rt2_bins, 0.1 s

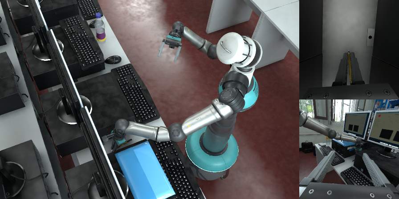R 401 -54 1052, -5 100 -7, 100 5 4, 80. L 524 434 765, 20 16 -97, 80 -59 6, 7. Camera 120 1099 2374, 17 -54 -83, -94 -34 3

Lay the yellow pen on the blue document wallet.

0 128 128 128 128 128 128 0 127 129 139 128 128 128 255
